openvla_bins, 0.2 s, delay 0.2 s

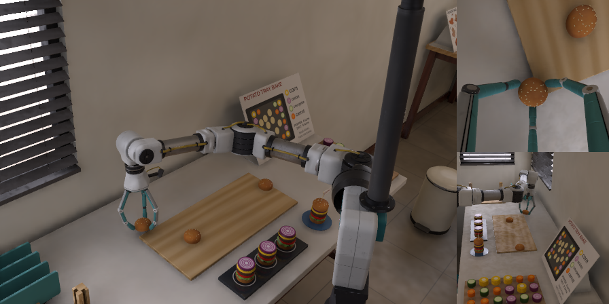R -284 239 1565, 4 89 45, -2 45 -89, 54, tips 0 -33 199, 29 16 199, -29 16 199. Base. Camera 1113, 9 -84 -54

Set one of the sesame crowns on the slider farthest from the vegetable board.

128 128 127 128 127 129 57 128 128 128 128 128 128 128 128 128 128 128 128
